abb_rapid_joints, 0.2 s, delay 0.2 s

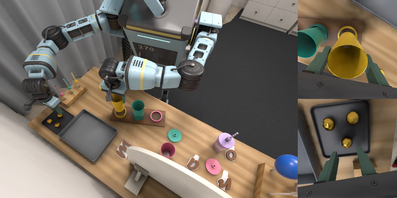R joints 100 56 -78 79 -100 86 -148, 567 -420 71, 3 -1 -100, -15 -99 1, 37. L joints 121 -4 -92 81 96 -89 84, 452 -100 167, 0 0 -100, 0 -100 0, 66. Torso joints 416. Base. Camera 814 147 814, -53 -12 -84, -28 96 4
T_ROB_R: MoveAbsJ [100.3,55.6,-78.4,79.3,-99.6,85.9,-148.3], vmax, fine, tool0;
T_ROB_R: g_MoveTo 37.2;
T_ROB_L: MoveAbsJ [121.3,-3.6,-92.1,80.5,95.8,-88.8,83.9], vmax, fine, tool0;
T_ROB_L: g_MoveTo 65.7;
Set_torso [416.1];
Set_base [0.0,0.0,0.0];

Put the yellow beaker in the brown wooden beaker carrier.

T_ROB_R: MoveAbsJ [100.3,55.6,-78.4,79.2,-99.6,85.9,-148.3], vmax, fine, tool0;
T_ROB_L: MoveAbsJ [119.8,-3.5,-93.0,80.7,94.6,-87.7,84.0], vmax, fine, tool0;
T_ROB_L: g_MoveTo 62.0;
Set_base [0.1,0.1,0.0];
